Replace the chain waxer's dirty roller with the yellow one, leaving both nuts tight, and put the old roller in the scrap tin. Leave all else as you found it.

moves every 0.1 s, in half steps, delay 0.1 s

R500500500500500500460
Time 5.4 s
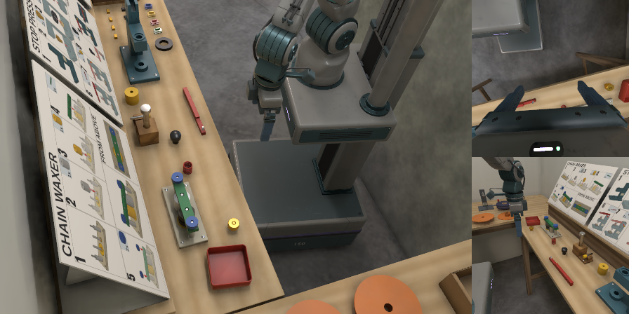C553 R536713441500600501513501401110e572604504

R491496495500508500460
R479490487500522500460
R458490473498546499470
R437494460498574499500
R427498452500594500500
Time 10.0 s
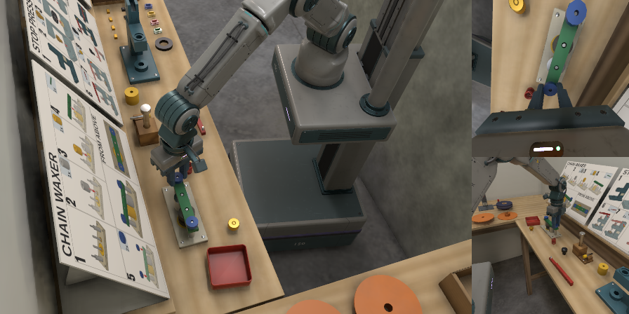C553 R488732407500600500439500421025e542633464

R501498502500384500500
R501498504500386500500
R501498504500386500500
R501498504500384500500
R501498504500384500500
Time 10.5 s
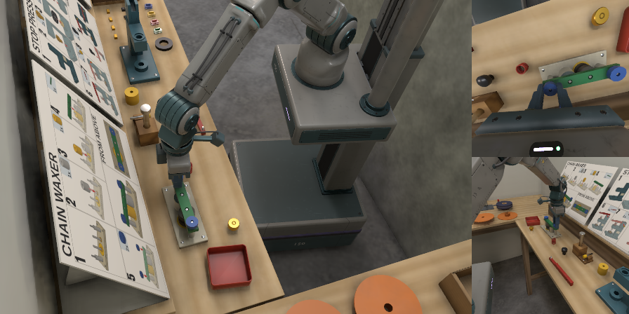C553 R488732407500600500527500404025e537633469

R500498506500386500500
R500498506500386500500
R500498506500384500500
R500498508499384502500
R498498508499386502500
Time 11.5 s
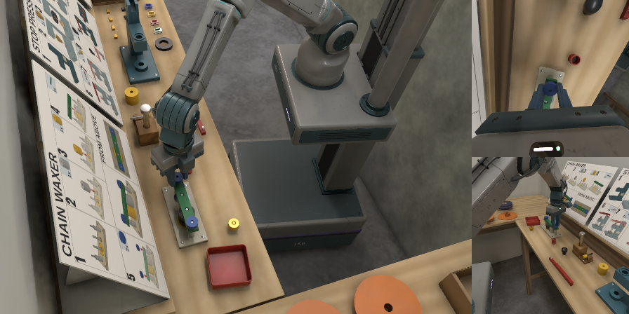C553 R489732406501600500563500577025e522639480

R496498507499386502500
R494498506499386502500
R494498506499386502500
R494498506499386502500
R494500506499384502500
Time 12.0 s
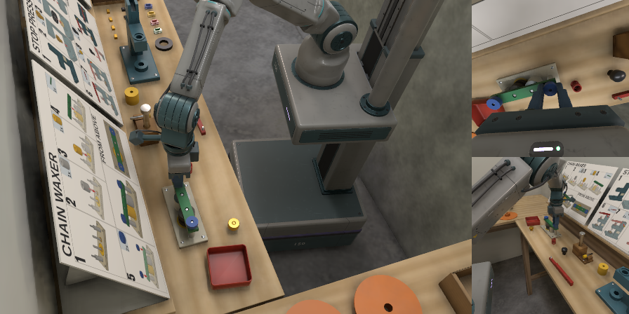C553 R489732406501600500476500597025e516642484

R494500506499384502500
R494500506499394502500
R494500506500432500500
hold
R494500506500496500500
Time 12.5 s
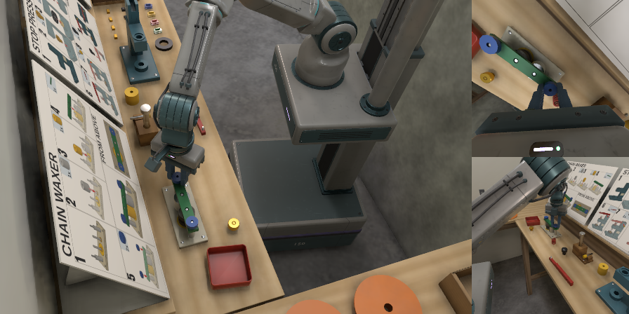C553 R489732406500600500409500541025e511647488

hold
hold
R494500506500502500511
hold
hold
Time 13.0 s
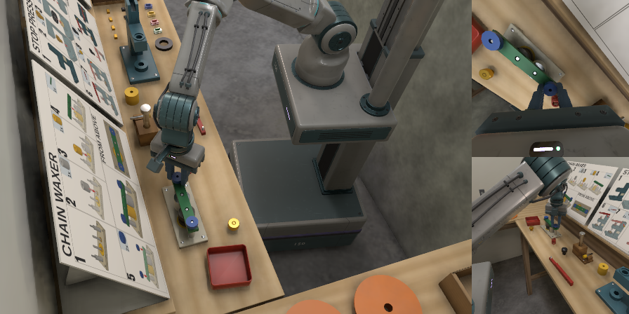C553 R489732407500600500408500539035e511648488

hold
R502498499500508500500
R502498499500546500500
R502500499500588500500
R501500498500610500500
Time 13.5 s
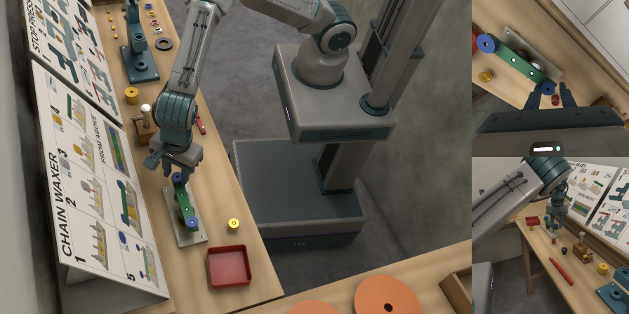C553 R488732407500600500418500558036e513645487

R500500500500614500500e521480486
R500500500500616500500
R500498500500616500500
R500498500500614500500
R500498500501614498500
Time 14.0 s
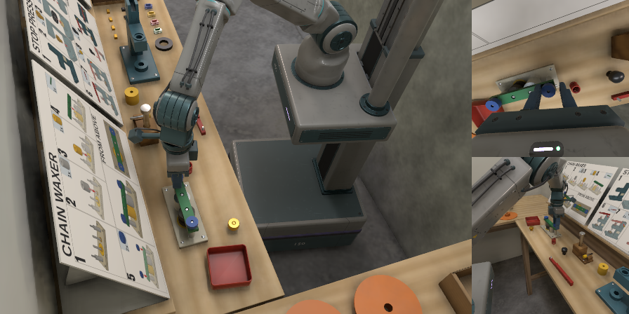C553 R488732407500600500508500600036e519640483

R500500500501616498500
R500500500500616500500
R502500501500614500500
R502498501500614500500
R500500500500614500500
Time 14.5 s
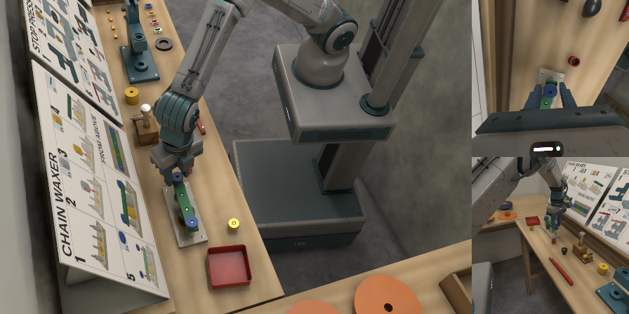C553 R488732407500600500585500553036e525636479

R500500500500614500500
R500500500501614498500
R500500500501616498500
R500498500500616500500
R500498500500614500500
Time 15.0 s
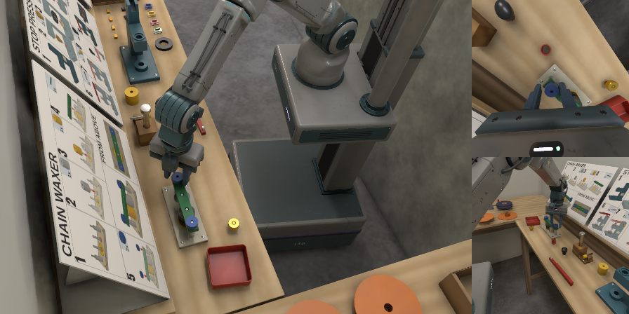C553 R488732407500600501589500454036e532634473

R502500501498614499500
R500502500500614500500
R502500501501614498500
R501498498501614498500
R500500500500616500500
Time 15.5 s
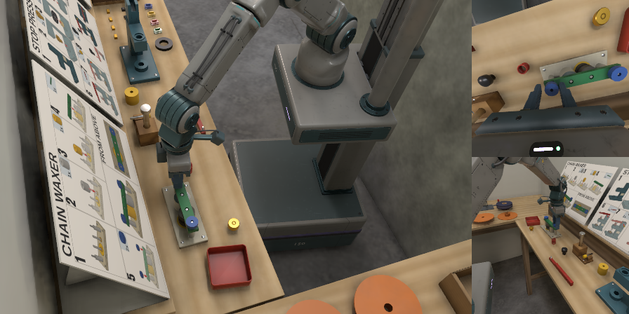C553 R488732407500600500496500400036e539633466

R500500500500616500500
R500500500500614500500
R500500500500614500500
R502500501500614500500
R502500501501616498500
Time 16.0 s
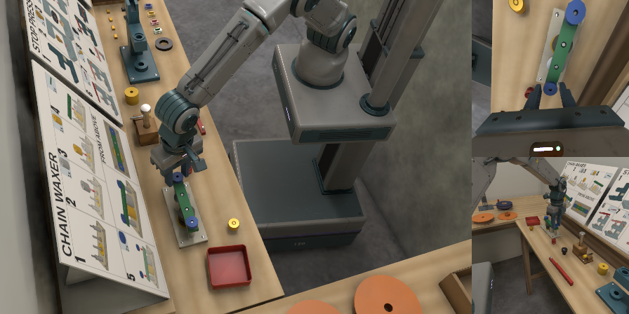C553 R488732407500600500412500452036e546633461

R499500502501616498500
R500502500500614500500
R500500500500614500500
R500500500500606500500
R498500499500568500500
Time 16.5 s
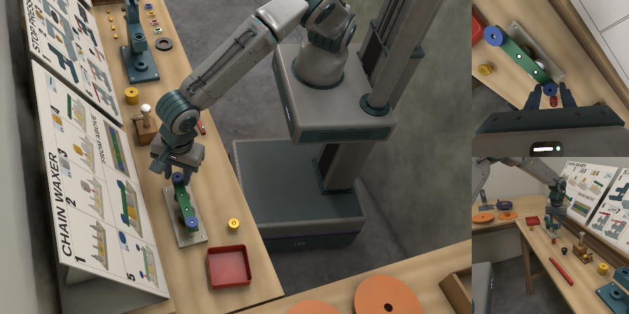C553 R488732407500600500414500551036e552635455

R502500501500528500500
hold
hold
R500500500500498500464
hold
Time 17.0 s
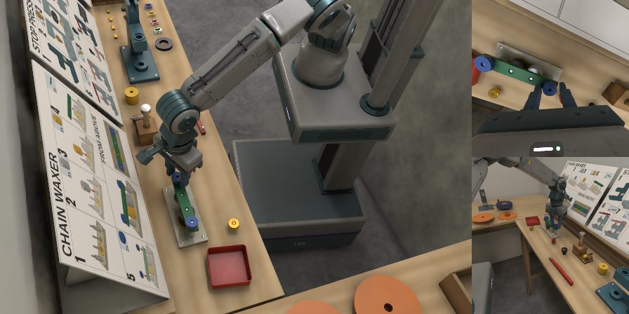C553 R488732407500600500427500568035e553635454

hold
hold
R498500501500492500500
R498500501500454500500
R498500501499412502500
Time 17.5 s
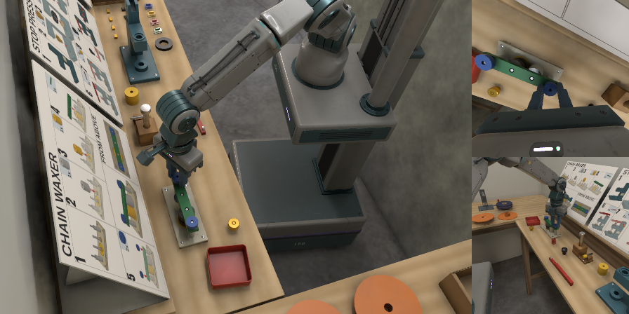C553 R489732407500600500418500558026e552635455

R498500501499390502500
R500500500499386502500
R500500500499386502500e471492527
R500500500499384502500
R500500500499384502500
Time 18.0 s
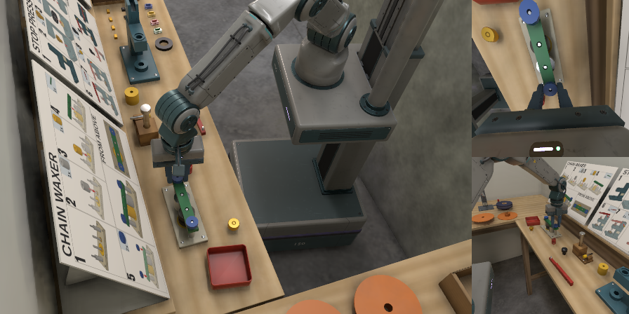C553 R488732407500600500408500462026e545633461

R500500500499384502500
R500500500499386502500
R502498501499386502500
R501498502499386502500
R501498502499384502500
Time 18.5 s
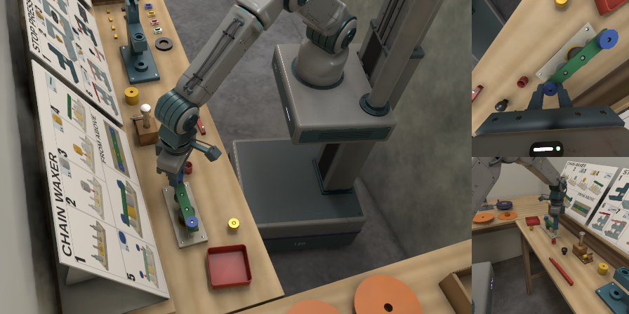C553 R488732407500600500486500401026e539633467

R501498502500384500500
R501498502500386500500
R501500502500386500500
R503500505500384500500
R501500504500384500500
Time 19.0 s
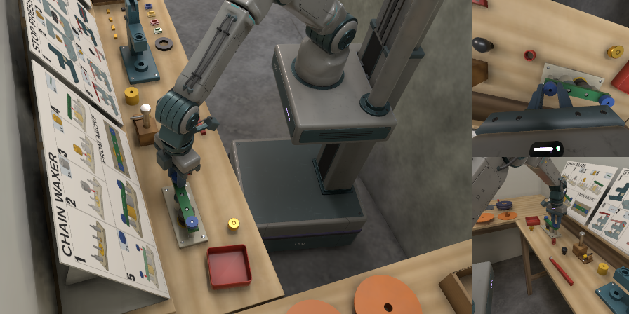C553 R488732406500600500571500430026e534633471

R501500504500386500500
R499500502500386500500
R499500502499386502500
R499500502499386502500
R499500502499384502500
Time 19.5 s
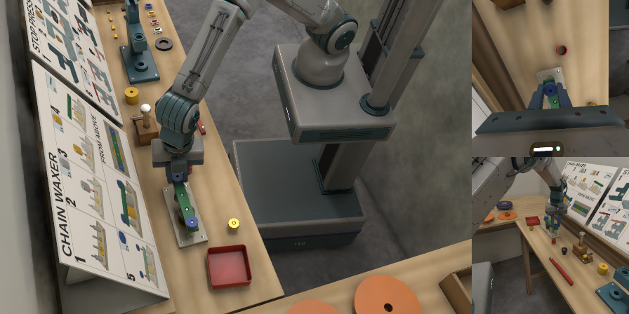C553 R489732406500600500594500535025e526636477

R499500502501384502500
R499500504501386502500
R499500504499386502500e470518524
R499500502499384502500
R499500502500384500500
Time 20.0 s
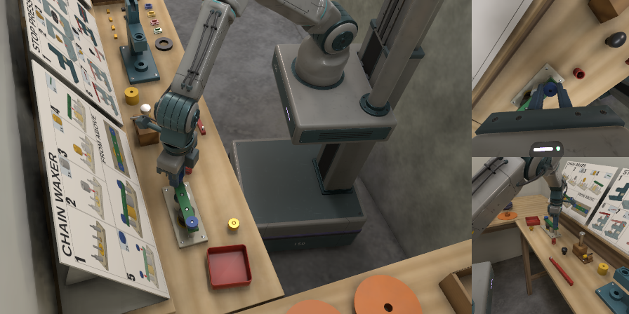C553 R489732406500600500528500596025e521639481

R499500502500386500500
R499500502500386500500
R499500504500386500500
R499500504500384500500
R499500504500392500500
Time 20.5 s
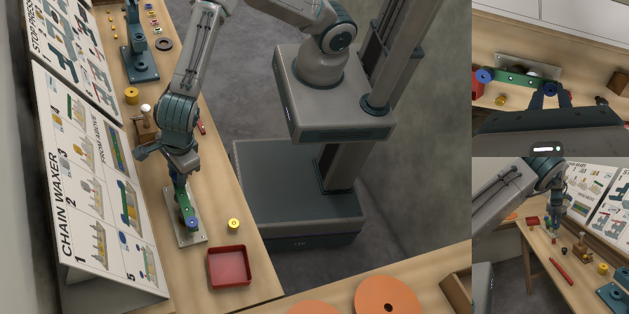C553 R489732406500600500432500573025e514645486

R499500502500432500500
R499500502500474500500
hold
hold
R499500502500500500511
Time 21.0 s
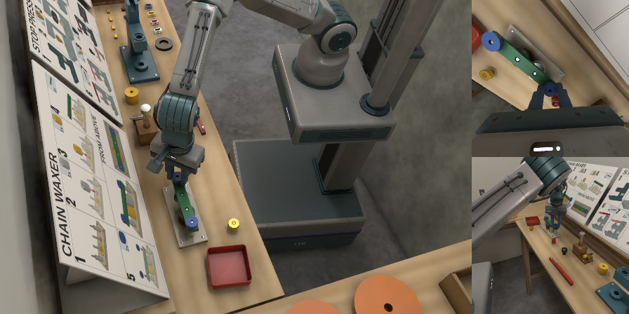C553 R489732406500600500408500539025e511648487

hold
hold
hold
R502500501500510500500
R502500501500548500500
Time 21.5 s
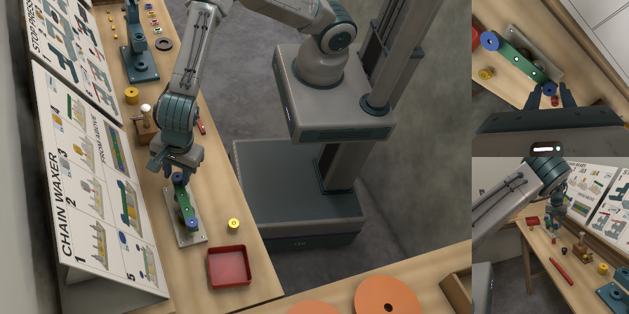C553 R489732407500600501409500541036e511647488

R500500500498588499500
R501500498498610499500e518482489
R499498502500614500500
R500500500500614500500
R500498500500614500500
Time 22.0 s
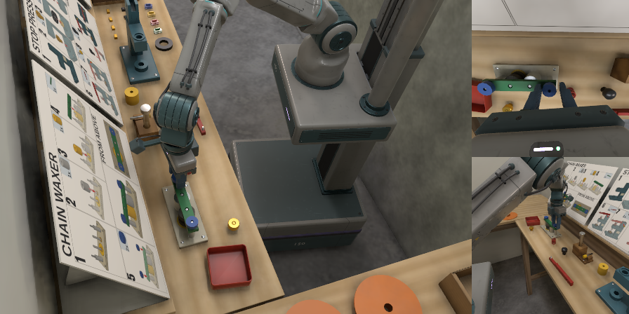C553 R489732407500600500477500597036e517642485

R502500501501616498500
R500498500501616498500
R500500500500614500500
R500498500500614500500
R502500501500614500500
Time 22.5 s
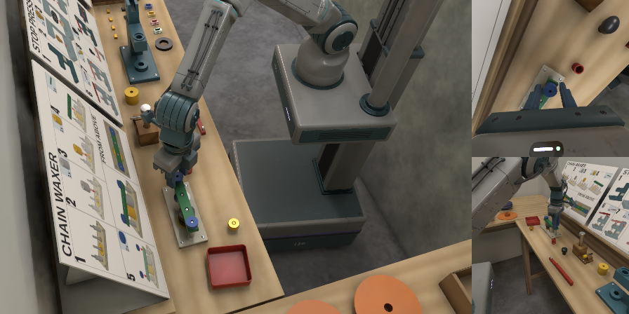C553 R489732407500600500564500577036e522638480

R500498500500616500500
R500500500500616500500
R500498500500614500500
R500500500501614498500
R500500500501614498500
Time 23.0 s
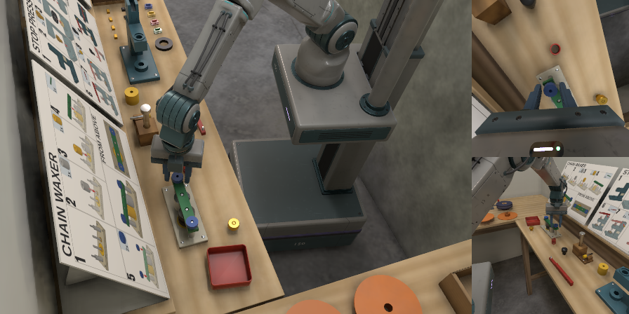C553 R489732407500600500596500474036e530634474

R500500500500614500500
R500498500500614500500
R502500501500616500500
R499500502500616500500
R502500501500614500500
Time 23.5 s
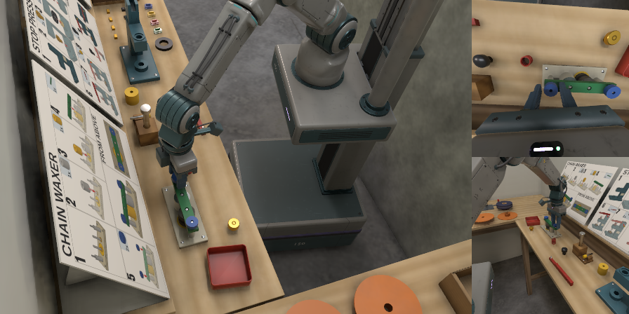C553 R489732407500600500526500404036e537633468

R500500500498614499500
R500500500499614498500
R499500502501614498500
R499500502500614500500
R500500500500616500500
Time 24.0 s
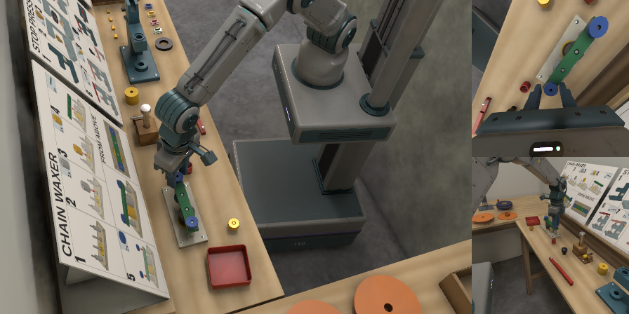C553 R488732407500600500431500428036e543633463

R500498500500616500500
R500500500501614498500
R500500500501614498500
R499500502500614500500
R500500500500614500500
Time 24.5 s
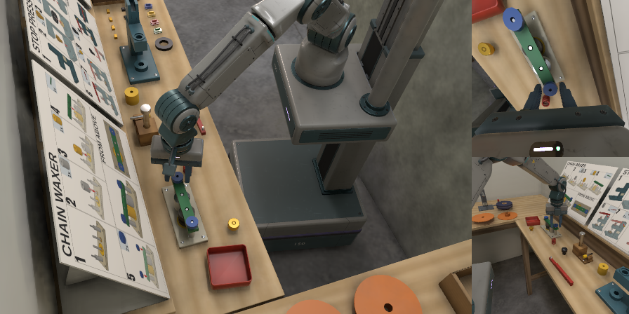C553 R488732407500600500403500523036e550634457

R502500501500608500500
R500500500500570500500
hold
hold
hold
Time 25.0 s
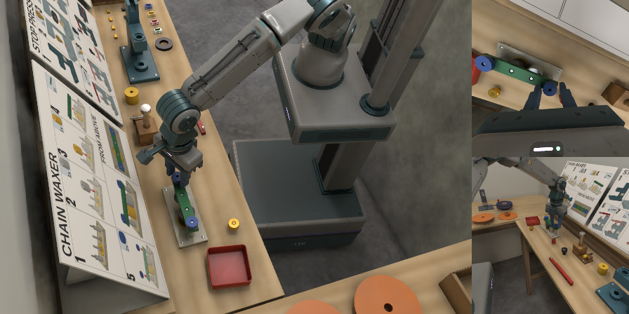C553 R488732407500600500426500568036e553635454

R500500500500500500464
hold
hold
hold
R499500502500476500500
R499500502500432500500
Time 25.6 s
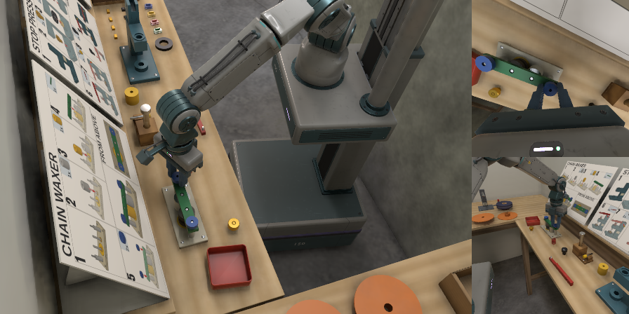C553 R488732407500600500426500567027e553635455

R499500502500398500500e473490525
R499500502500386500500
R499500502499384502500
R499500502499384502500
R500500500499386502500
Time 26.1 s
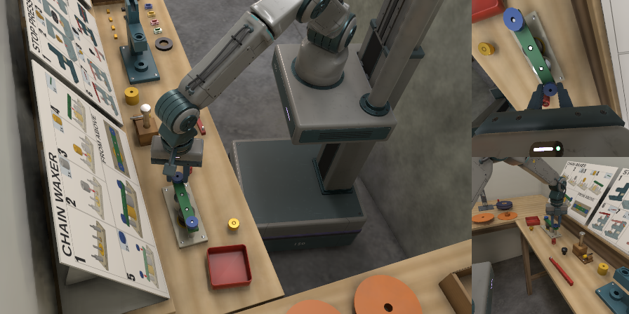C553 R488732407500600500402500481027e546633461

R500500500499386502500
R502500501499384502500
R501498502499384502500
R501498502499386502500
R501498502499386502500
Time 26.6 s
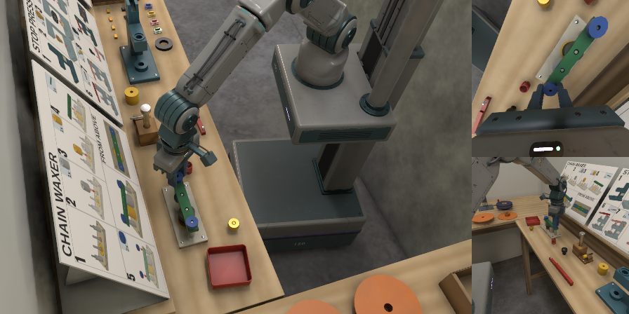C553 R488732407500600501457501410027e541633465

R501498502499384502500
R501498502500384500500
R501498502500386500500
R501500504500386500500
R501500504500384500500
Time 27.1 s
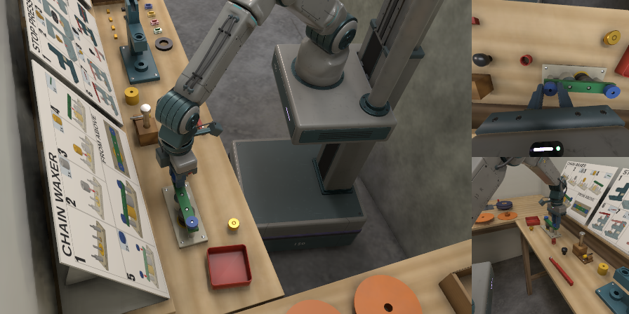C553 R488732406500600500563500423027e534633471

R501500504500384500500
R501500504500386500500
R501500504500386500500
R501500504500386500500
R501500504500386500500e469514526
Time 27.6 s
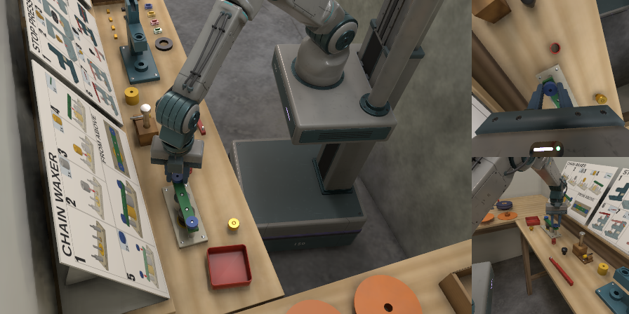C553 R489732406500600500600500505027e528635476

R501500504499384502500
R499500504499384502500
R499500504499386502500
R499500504499386502500
R499500504499384502500
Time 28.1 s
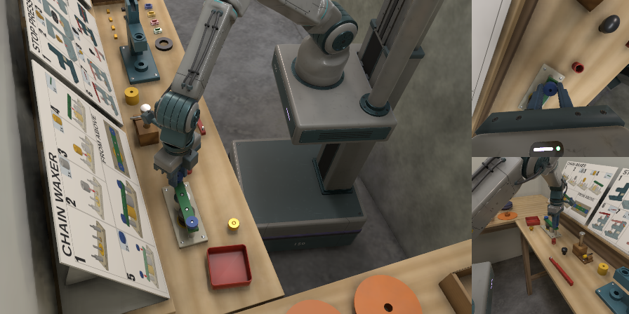C553 R489732406500600500537500593027e520640482

R497500503499384502500
R497500503499386502500
R497500503500386500500
R498500501500386500500
R498500501500386500500
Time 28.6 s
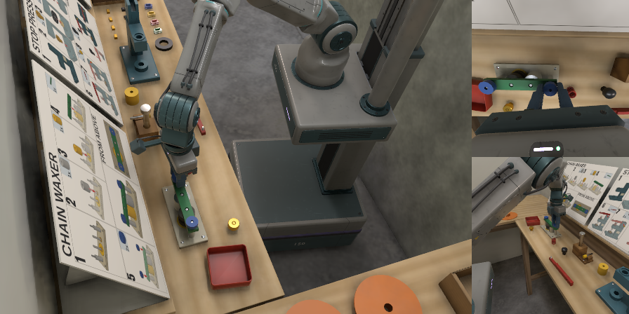C553 R489732406500600501439500579027e514645486

R498500501500410500500
R498500501498454499500
R499500502500486500500
hold
hold
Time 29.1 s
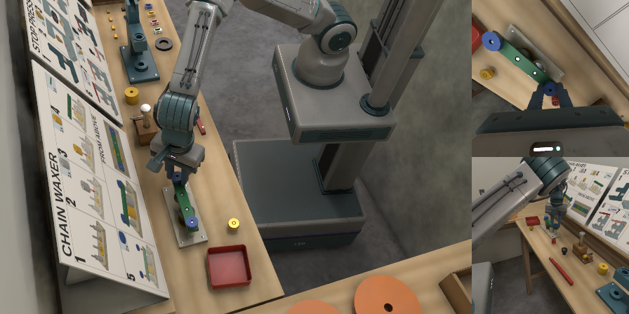C553 R489732406500600500408500539027e512647488

R499500502500502500510
R499500502500502500509
hold
hold
R500500500500524500500e500500500
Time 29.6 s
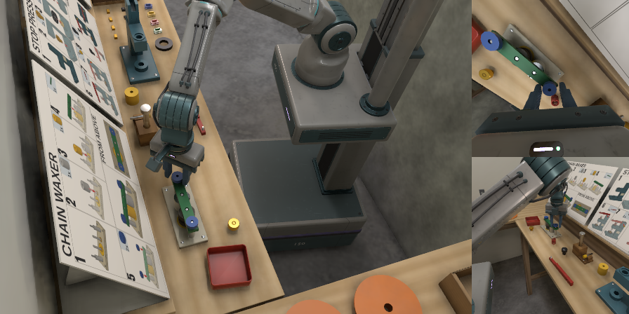C553 R489732407500600500408500539036e511647488

R500500500500568500500
R500500500500602500500
R502498499500614500500
R500498500500614500500
R500500500500614500500
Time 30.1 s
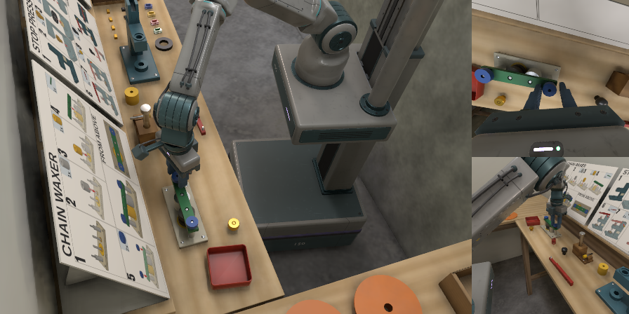C553 R489732407500600500457500590036e516643485

R500500500500616500500
R500498500500616500500
R500498500500614500500
R500498500500614500500
R500500500500614500500
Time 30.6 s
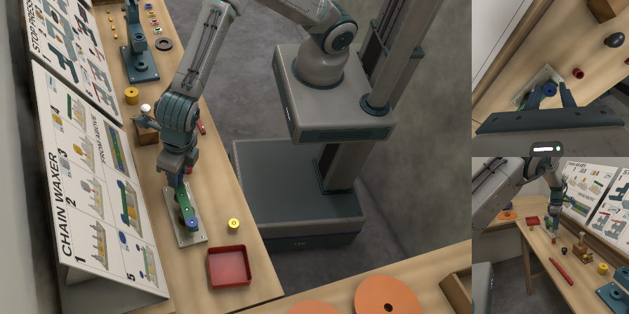C553 R489732407500600500547500588036e522638481

R500500500500616500500
R500500500500616500500
R500500500500614500500
R502498501500614500500
R501500502499614498500
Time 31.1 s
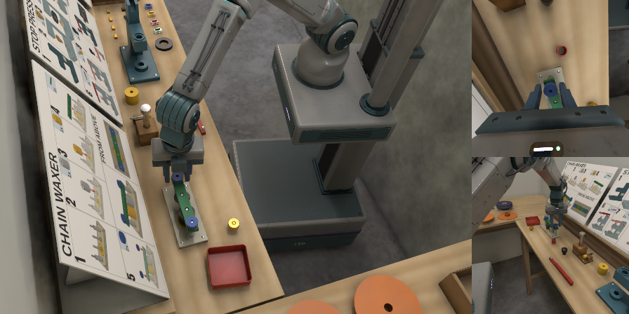C553 R489732407500600500600500504036e529635476

R499500502499614498500e519494487
R498500501500616500500
R501500498500616500500
R502498499500614500500
R499500502501614498500
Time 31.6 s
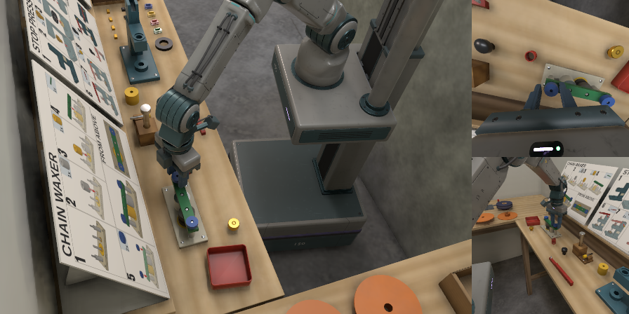C553 R489732407500600500546500411036e536633470

R499500502501614498500
R500500500501614498500
R502498501500614500500
R500500500500616500500
R500500500500616500500
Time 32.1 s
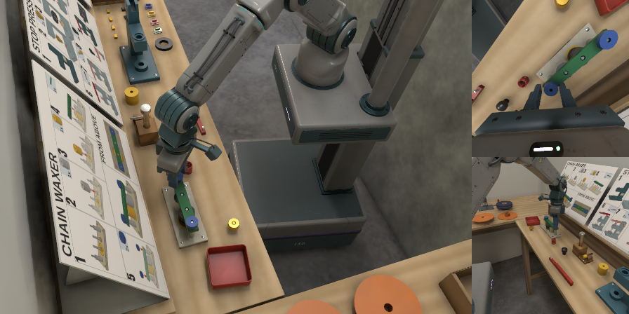C553 R488732407500600500456500410036e541632465

R500500500500614500500
R500500500500614500500
R500500500501614498500
R500500500501614498500
R500500500500614500500
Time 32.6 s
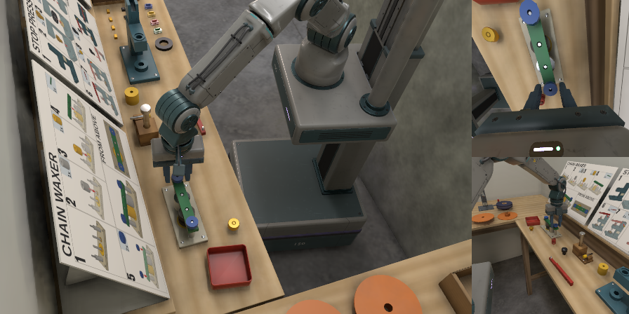C553 R488731407501600500400501502036e548634458

R502500501500616500500
R499500502500590500500
R499500502500546500500
hold
hold
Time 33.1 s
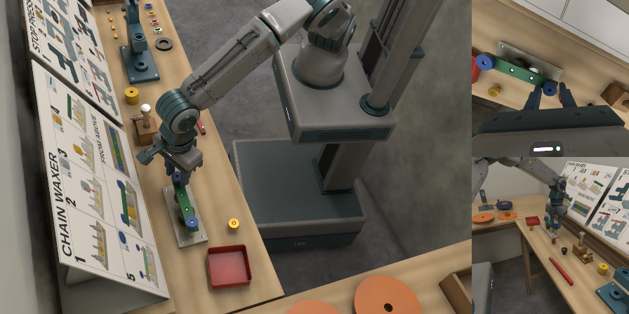C553 R488731407500600500427500568036e552635455

hold
R500500500500500500464
hold
hold
hold
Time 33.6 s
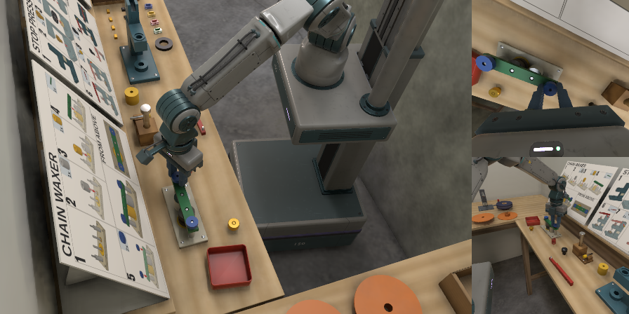C553 R489731407500600500427500568025e552635455

R498500501500474500500
R498500501500432500500
R499500502499398502500
R500500500499386502500
R500500500499384502500
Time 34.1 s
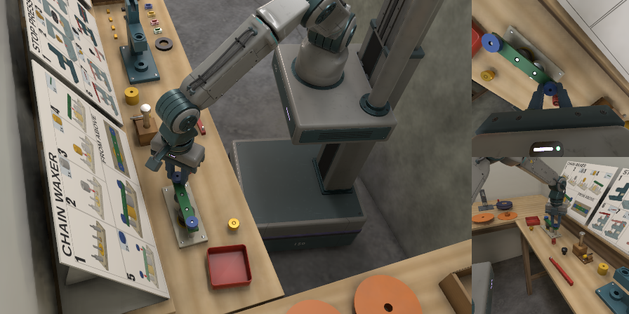C553 R488731407500600500405500533025e550634457

R500500500499384502500
R500500500499384502500
R500500500499386502500
R502500501499386502500
R502500501499384502500
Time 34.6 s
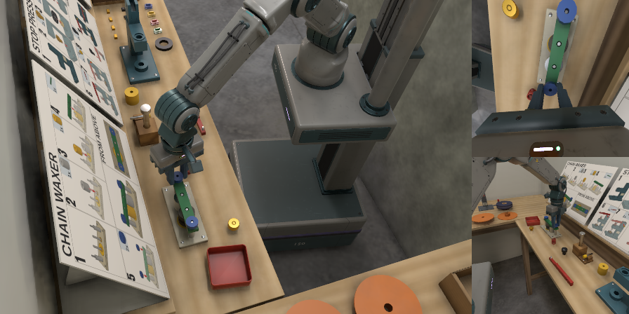C553 R488732407500600500431500428025e543633464

R502500501499384502500
R501500502500386500500
R501500502500386500500
R503500503500384500500
R503500503500384500500e470502529
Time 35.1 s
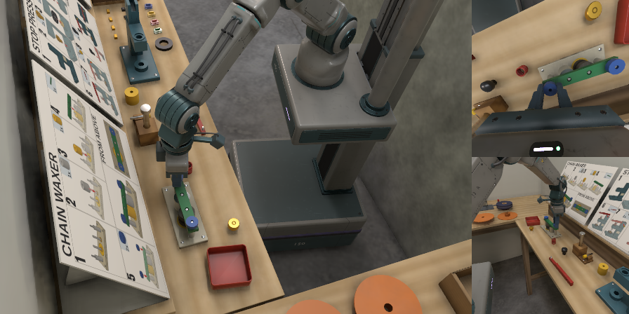C553 R488732407500600500517500401025e538633468

R503500505500386500500
R503500505500386500500
R503500505500384500500
R503500505500384500500
R501500504500386500500
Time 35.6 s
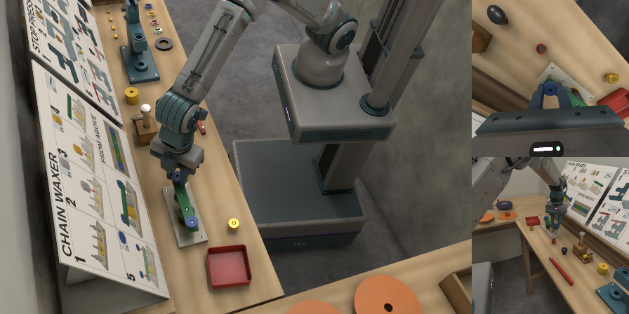C553 R488732406500600500594500465025e530634474

R501500504499386502500
R500500506499386502500
R500500506499384502500
R498500506499384502500
R498500506499386502500
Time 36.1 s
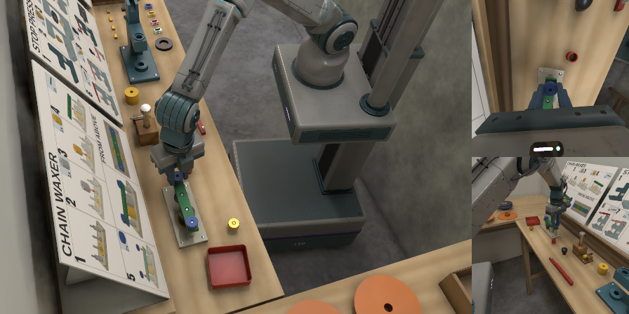C553 R489731406500600500578500562025e524637479

R499500504499386502500
R497500503499386502500
R497500503499384502500
R497500503499384502500
R497498503499386502500e473524521
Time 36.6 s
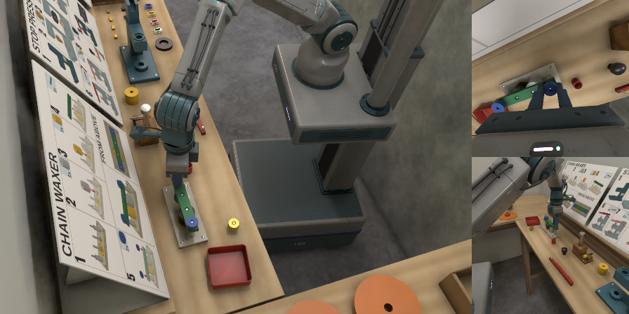C553 R489731406500600500476500597025e516642485

R498496501500386500500
R498494501500386500500
R498494501500410500500
R499496502500454500500
hold
